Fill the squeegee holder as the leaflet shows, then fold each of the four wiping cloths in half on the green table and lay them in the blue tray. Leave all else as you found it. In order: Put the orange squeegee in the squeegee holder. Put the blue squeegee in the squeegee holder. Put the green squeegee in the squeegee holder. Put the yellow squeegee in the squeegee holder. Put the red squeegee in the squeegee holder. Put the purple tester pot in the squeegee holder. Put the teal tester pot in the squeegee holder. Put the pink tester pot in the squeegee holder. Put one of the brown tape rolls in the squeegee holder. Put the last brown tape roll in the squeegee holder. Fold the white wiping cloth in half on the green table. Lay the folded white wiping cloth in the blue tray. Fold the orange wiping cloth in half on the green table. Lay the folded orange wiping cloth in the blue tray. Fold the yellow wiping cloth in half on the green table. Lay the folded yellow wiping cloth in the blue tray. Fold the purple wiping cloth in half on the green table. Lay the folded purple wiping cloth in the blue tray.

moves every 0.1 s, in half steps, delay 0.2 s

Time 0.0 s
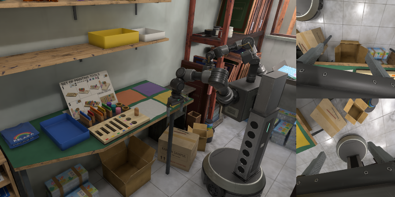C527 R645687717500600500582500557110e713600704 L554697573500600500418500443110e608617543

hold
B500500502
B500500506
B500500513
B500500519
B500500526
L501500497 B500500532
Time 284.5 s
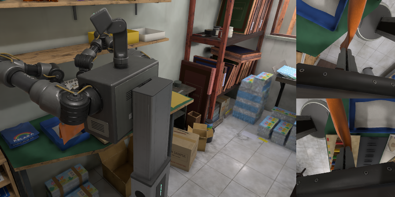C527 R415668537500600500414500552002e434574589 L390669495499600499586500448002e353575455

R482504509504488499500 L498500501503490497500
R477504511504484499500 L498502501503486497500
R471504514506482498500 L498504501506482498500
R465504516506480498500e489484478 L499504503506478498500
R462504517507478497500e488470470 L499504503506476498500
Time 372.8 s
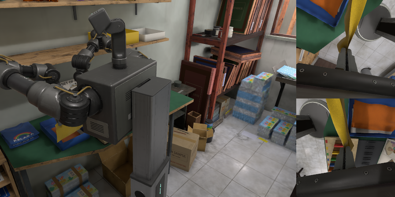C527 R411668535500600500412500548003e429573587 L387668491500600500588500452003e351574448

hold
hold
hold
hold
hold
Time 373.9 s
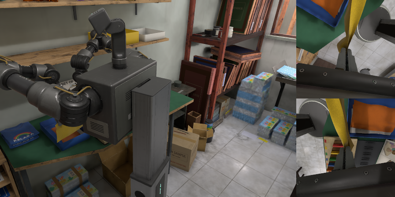C527 R410668536501600501411500546003e429573587 L387668491500600501589500455003e351575448

R466506518508478499500 L500504506507478497500
R460506520508476499500 L502506506507476497500
R457506521508474499500 L503508507508474499500
R456506519508474499500 L504508509508472499500
R458506519508472499500 L503508512508472499500
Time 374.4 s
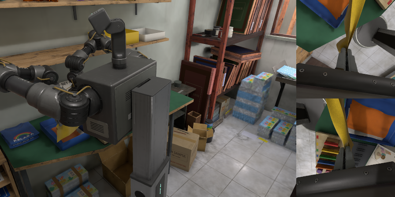C527 R402670540502600506405500530003e427574584 L387670493502600506595500470003e350577446

R458506519508472499500 L503506512508472499500
R457506517509474501500 L503506512508474499500
R455508516509474501500e485496472 L503506512508474499500
R456508513509474501500 L501508514508474499500
R456506513509472501500 L502508516509472501500
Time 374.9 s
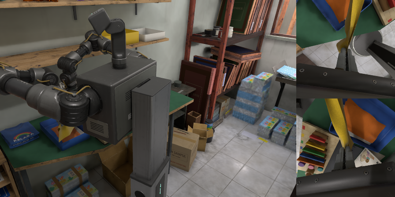C527 R391672545501599513400500507003e423574578 L387672495501599513600500493003e349580445

R458506512509472501500 L503506518509472501500
R458506512507472502500 L503506518507474502500
R457508510508474503500 L504506520507474502500
R457508510508474503500 L502508521508472503500e508498525
R456506509508474503500 L502508521510472503500
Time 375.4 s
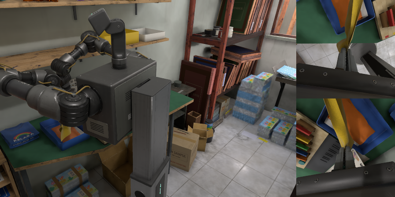C527 R380673548497598519401501484003e419574572 L388673499497598520599500516003e349583448

R456506509508472503500 L500506522510474503500
R454508507510472505500 L496508523510474503500
R450508509511474506500 L491508525509474505500
R443510509511476506500 L483510528511474506500
R442510510512476508500 L477510530512476508500
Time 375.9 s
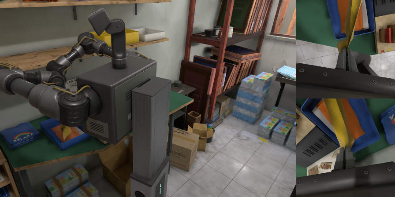C527 R369675550490596524408500462003e416576566 L388675505490596525593500538003e351584454

R439512509514476509500 L474512532514476508500
R439510509514474509500e488526479 L474510532512476508500
R439510509513476510500e489534487 L472510532512476508500
R441512508511476511500e490542495 L472512532513476510500
R442516510510478509500e492544497 L470516533510478509500
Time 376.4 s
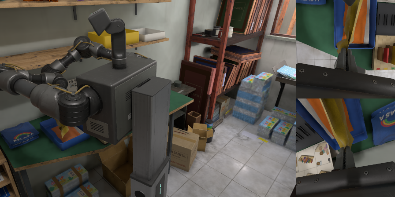C527 R355678553479593531418500443003e412580559 L383678513479593531582500557003e353587459

R444520511507482508500e492548497 L467520530507482508500
R453530512e491556495 L468530523
R466540513501496502500e494556496 L474538515500496500500
R482544509497498499500e497548499 L484542508497500497500
R491544506497498497500e497546497 L493544503496500495500
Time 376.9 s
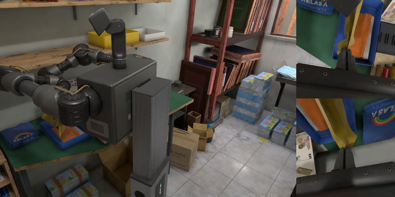C527 R341683555469589533427500431003e410592557 L375683520468589533572501569003e355592464

R499538503496500495500e499542498 L500538500496500495500e497522499
R500532500497500497500e499536498 L502532499496500495500e499520498
R500526500497500497500 L502526499e497520499
R499520498 L502520499497500497500e500518500
L500508500
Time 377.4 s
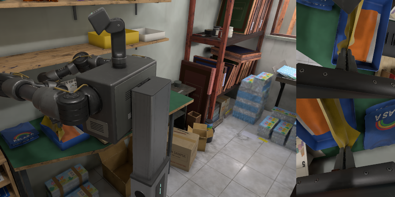C527 R339693557471591530428500431003e410602556 L372692522470591530572500570003e355599464

hold
hold
hold
hold
hold
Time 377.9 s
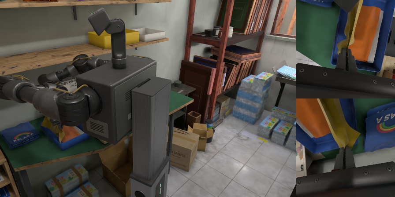C527 R339695556472591529428500431003e409605556 L373695522471591529572500570003e355602464

R499500503
hold
hold
hold
hold
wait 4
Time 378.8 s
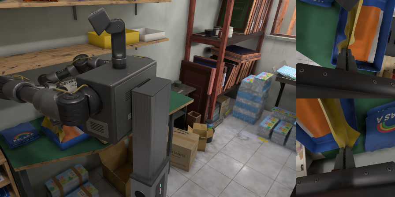C527 R339695557472591529428500431003e409605556 L373695522472591529572500570003e355602464

hold
R501506502497500499500 L503504501
R501512504 L505510502499500498500
R505518507497500497500 L508518503497500497500
R508522510497500497500 L509522507496500495500
R515524518496500495500 L517522515493500494500
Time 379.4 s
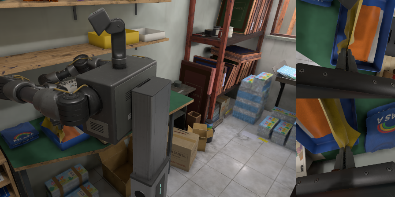C527 R339696557473592528428500431003e410605556 L373696522472592529572500570003e355602464

R520524524494500496500 L521522522493500494500
R524524527493500494500 L527524524493500494500
R524526527493500494500 L527526524493500494500
R521526522493500494500 L523526521493500494500
R518526519493498494500 L519524516495500493500
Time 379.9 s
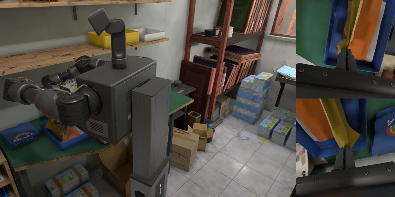C527 R343702561476594524428500431003e411608561 L377702526476594524572500569003e358607469

R512520515 L515520511496500495500
R509514512497500497500 L512514508
hold
R503502501 L504502500499500498500
hold
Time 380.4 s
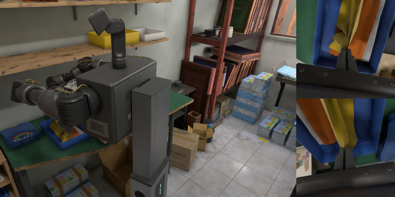C527 R347707565480596520428500430003e413611565 L381707530480596520572500569003e362611474

R500500500
hold
L500498500
R499496498 L499494498
R497490497503500501500 L497488497501498502500
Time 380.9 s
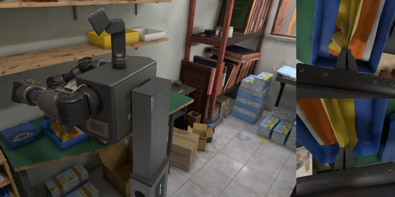C527 R347708566481596519428500431003e413612565 L382708530481596520572500569003e362611474

R495482493 L495482493503498503500
R493476492505500502500 L494476491503500503500
R491470488506500504500 L491470488503500503500
R488466485506500504500 L490466487503500503500
R484468481503500503500 L484468481503500503500
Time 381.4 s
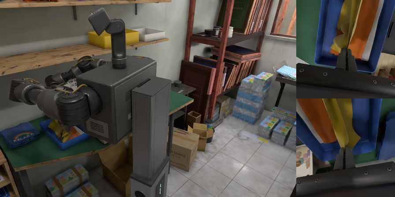C527 R346704565480596522428500431003e413610564 L381704529479595522572500569003e361609473

R477472475 L479472474
R473478470501500502500 L472478468501500502500
R469486465 L469484465
R466496464 L466494464
R467506466499500498500 L469504465497498499500
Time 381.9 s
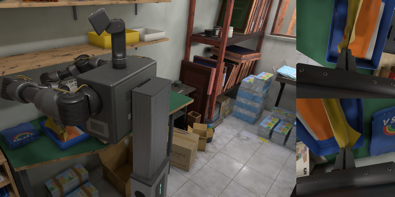C527 R341697559478595523428500431003e410606559 L375697523477594524572500569003e357604467

R475516473 L476516473497500497500
R483520485499498498500 L485522482497500497500
R493522494 L493522492497500497500e498510494
R498518501498500501500 L500518500e501508502
R505512507498500501500 L507510506e503504507
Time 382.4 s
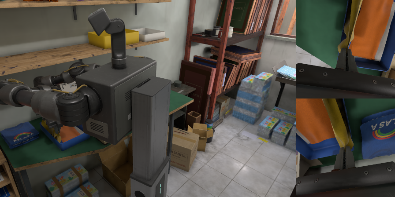C527 R335700552480595522428501431003e407612542 L369700517479595522572500569003e352604459

R511506513497500499500 L513504512
R516504519 L518504519499500498500
R520502524 L522504524
R524502527499500498500 L525502527497500499500
R527502530497500499500 L528502528497498499500
